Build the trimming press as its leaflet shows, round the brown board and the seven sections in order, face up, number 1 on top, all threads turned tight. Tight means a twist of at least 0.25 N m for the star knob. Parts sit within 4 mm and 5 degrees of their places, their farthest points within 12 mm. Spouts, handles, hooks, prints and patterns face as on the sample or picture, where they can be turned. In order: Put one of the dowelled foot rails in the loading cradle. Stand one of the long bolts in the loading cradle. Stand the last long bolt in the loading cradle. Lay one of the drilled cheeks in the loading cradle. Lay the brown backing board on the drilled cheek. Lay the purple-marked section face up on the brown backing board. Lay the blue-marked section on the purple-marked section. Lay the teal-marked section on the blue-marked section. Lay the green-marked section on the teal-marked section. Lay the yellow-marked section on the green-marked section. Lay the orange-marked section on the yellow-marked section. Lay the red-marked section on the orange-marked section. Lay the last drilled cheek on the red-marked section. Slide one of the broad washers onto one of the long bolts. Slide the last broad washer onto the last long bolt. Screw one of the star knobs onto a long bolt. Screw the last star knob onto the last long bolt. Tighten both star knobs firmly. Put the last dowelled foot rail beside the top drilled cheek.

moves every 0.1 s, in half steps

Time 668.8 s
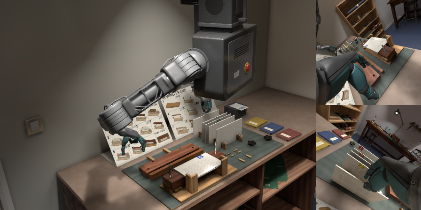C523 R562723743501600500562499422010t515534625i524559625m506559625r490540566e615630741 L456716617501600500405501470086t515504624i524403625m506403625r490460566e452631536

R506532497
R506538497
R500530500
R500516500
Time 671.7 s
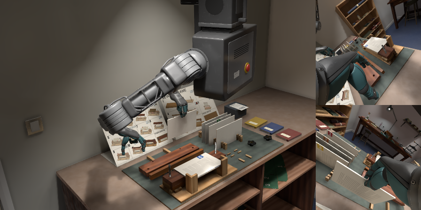C523 R522713712501600500560499420000t515540624i523554626m506554625r490543556e586644736 L456716617501600500405501470086t515504624i524403625m506403625r490460566e452631536

R421492396498564502500
R440488390498578502500
R453486386498582504500
R469484388498582504500
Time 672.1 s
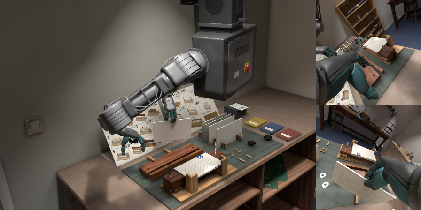C523 R507712690501600500521499402000t515540624i523554626m506554625r490543556e584651731 L456716617501600500405501470086t515504624i524403625m506403625r490460566e452631536

R478484389498582504500
R488482392497584506500
R500482393497584506500
R512482397497582506500
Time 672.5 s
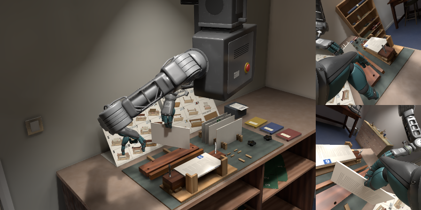C523 R503709668498600500464499407000t515540624i523554626m506554625r490543556e593657726 L456716617501600500405501470086t515504624i524403625m506403625r490460566e452631536

R518480399499582506500
R525480406500580504500
R528480413500580504500
R535482419500578504500
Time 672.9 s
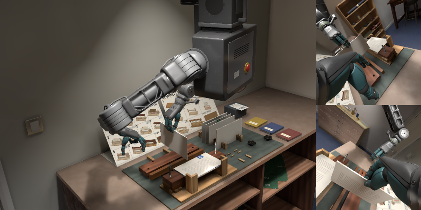C523 R507704646495600502415497447000t515540624i523554626m506554625r490543556e603669710 L456716617501600500405501470086t515504624i524403625m506403625r490460566e452631536

R541482422502580504500
R551484425504580504500
R557484428504582502500
R564484431504582502500
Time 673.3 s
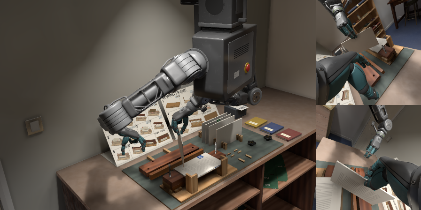C523 R516701631495600506400494500000t515540624i523554626m506554625r490543556e616676680 L456716617501600500405501470086t515504624i524403625m506403625r490460566e452631536

R570484435504582502500e550484361
R576486438504582500500e541474374
R577488442504582500500e531468383
R573492444504574500500e522466396
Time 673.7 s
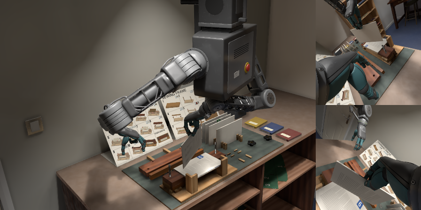C523 R531697619498600510417493555000t515540624i523554626m506554625r490543556e625672654 L456716617501600500405501470086t515504624i524403625m506403625r490460566e452631536

R566496447504564498500e521462404
R554500452504542498500e527458421
R544502453e526464449 L500500500
R528502469
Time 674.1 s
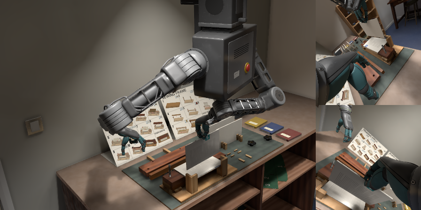C523 R542697609501599512438491578000t515540624i523554626m506554625r490543556e630664638 L456716617501600500405501470086t515504624i524403625m506403625r490460566e452631536

R512500485
hold
hold
hold
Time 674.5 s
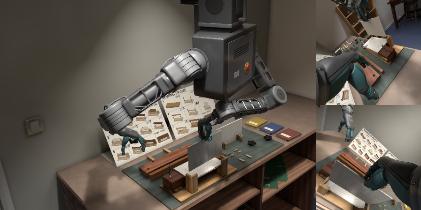C523 R544697607501599512438491578000t515540624i523554626m506554625r490543556e631663637 L456716617501600500405501470086t515504624i524403625m506403625r490460566e452631536

R504508500
R508516501
R508520499
R504518498
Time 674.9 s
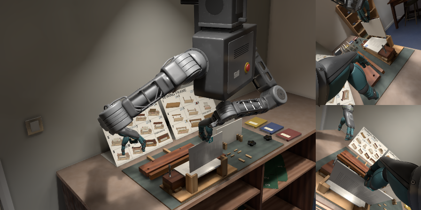C523 R545699607501599512438491578000t515540624i523554626m506554625r490543556e632663638 L456716617501600500405501470086t515504624i524403625m506403625r490460566e452631536

R500514498
R500510498
R496506498
R494504495
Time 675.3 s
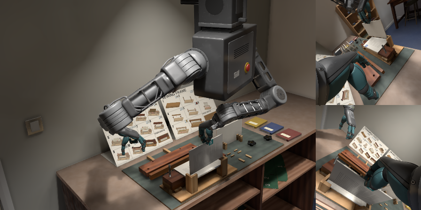C523 R545702607501599512438491578000t515540624i523554626m506554625r490543556e631664639 L456716617501600500405501470086t515504624i524403625m506403625r490460566e452631536

R496508498
R498512500496500498500
R496514516485502492500
R491516529467502486500
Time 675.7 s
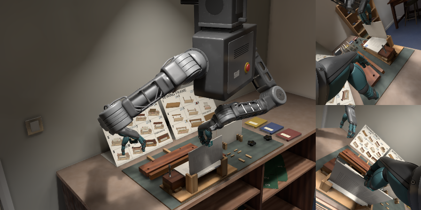C523 R544704607502599511438493578000t515540624i523554626m506554625r490543556e631664639 L456716617501600500405501470086t515504624i524403625m506403625r490460566e452631536

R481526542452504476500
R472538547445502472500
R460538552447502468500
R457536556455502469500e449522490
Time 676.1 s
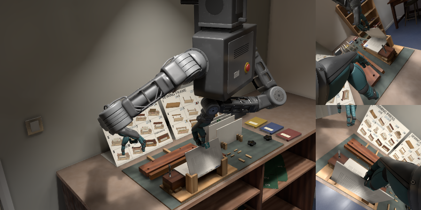C523 R539710615522594474442534574000t515540624i523554626m506554625r490543556e630664639 L456716618501600500405501470086t515504624i524403625m506403625r490460566e452631536

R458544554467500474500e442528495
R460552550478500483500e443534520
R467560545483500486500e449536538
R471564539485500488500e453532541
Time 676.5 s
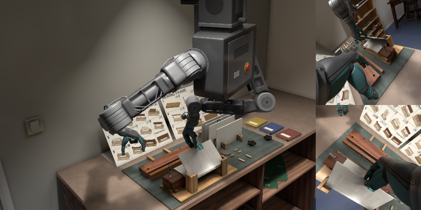C523 R532718624533584458448554567000t515541624i523554626m506555625r490543556e618671642 L456716618501600500405501470086t515504624i524403625m506403625r490460566e452631536

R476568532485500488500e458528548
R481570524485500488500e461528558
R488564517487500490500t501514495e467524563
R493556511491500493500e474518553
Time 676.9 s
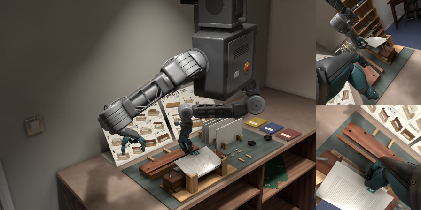C523 R527731630540576449453565560000t515542623i524556626m506556626r490543556e610677652 L456716618501600500405501470086t515504624i524403625m506403625r490460566e452631536

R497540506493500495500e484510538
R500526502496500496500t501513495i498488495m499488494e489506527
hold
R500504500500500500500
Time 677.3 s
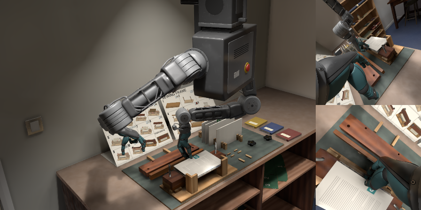C523 R527738632543572446456569557000t515542623i524556626m506557627r490543556e607678658 L456716618501600500405501470086t515504624i524403625m506403625r490460566e452631536

hold
hold
R502502498502500502500t501510497i498491497m499491496e503500508
R502500498504500502500t500503499i499497499m500497499e502502518
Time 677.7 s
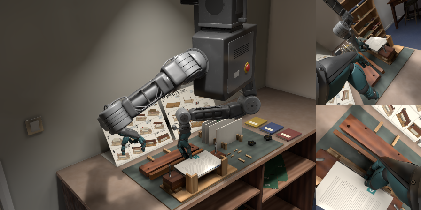C523 R527738632543572446456569557000t515542624i524556626m506557627r490543556e607678659 L456716617501600500405501470086t515504624i524403625m506403625r490460566e452631536

R502500498507500507500t500499500i500501500m500501500e505502527
R502500498513500512500t500497500i500503500m500503500
R504500496522500519500t500495500i500505500m500505499
R502496498528500521500t500492500i499506499m500506499r500498504
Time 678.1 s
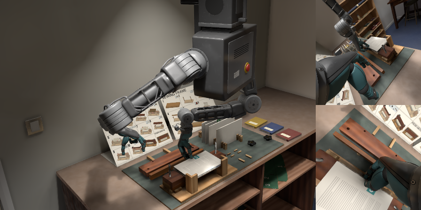C523 R527738632539578451452563561005t515539624i524559626m506559627r490543556e610678663 L456716618501600500405501470086t515504624i524403625m506403625r490460566e452631536

R493488511520500516500i500503499m500505499r500497506
R481482524509496507500m500501499r500498508
R476474530506478505500t500498501i500499500m500499500e482504534
R483468528505456507500m500498500r500500504e482504554
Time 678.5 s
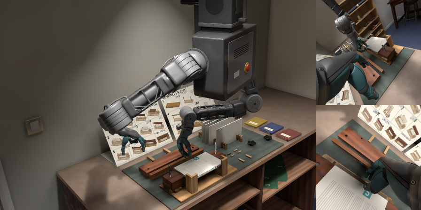C523 R524735636533587463443550565016t515532624i524563625m506563625r490540564e610678666 L456716617501600500405501470086t515504624i524403625m506403625r490460566e452631536

R492470533507436511500e497500560
R502476538509426513500
R511480544506422515500
R518480552504420517500
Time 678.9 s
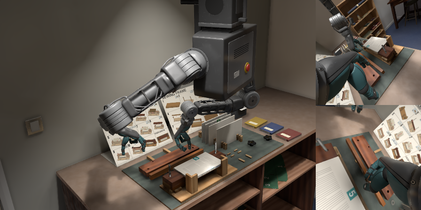C523 R523731643538591483417542538015t515531625i524562626m506562625r490540566e610677680 L456716617501600500405501470086t515504624i524403625m506403625r490460566e452631536

R527482559502420516500
R535484564500420518500
R542484569498422518500
R548484576496422516500
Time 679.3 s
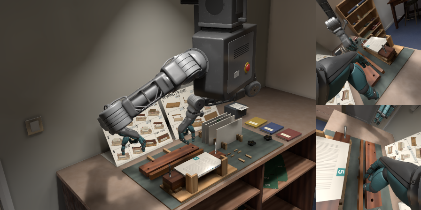C523 R530727658528596506406529480015t515532625i524562626m506562625r490540566e618668704 L456716617501600500405501470086t515504624i524403625m506403625r490460566e452631536

R553486583492422515500
R557486587490420515500
R562488590488424513500
R562490588489426511500
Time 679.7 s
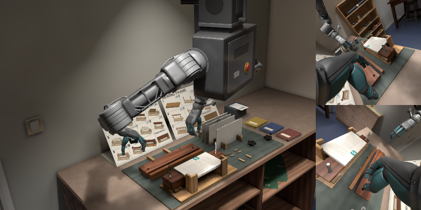C523 R539724673515598512425519436015t515532625i524562626m506562625r490540566e626645727 L456716618501600500405501470086t515504624i524403625m506403625r490460566e452631536

R562492588487430509500
R562494588487432507500
R566494590487432505500
R572494593486428502500
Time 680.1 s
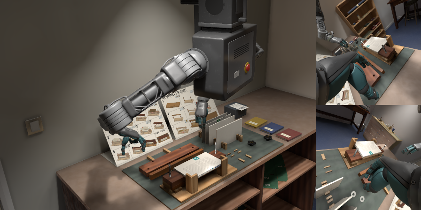C523 R552723691504600508464508407015t515532625i524562626m506562625r490540566e630627736 L456716617501600500405501470086t515504624i524403625m506403625r490460566e452631536

R575494597482424502500
R577496599480422500500
R577500597482420498500
R574504589484420496500
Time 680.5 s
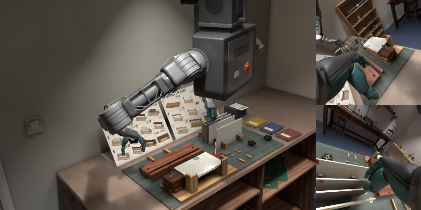C523 R569721713502600495522495403015t515532625i524562626m506562625r490540566e630622738 L456716617501600500405501470086t515504624i524403625m506403625r490460566e452631536

R562508574487428494500
R541510547489442493500
R519510524493460493500
R507508509498478496500
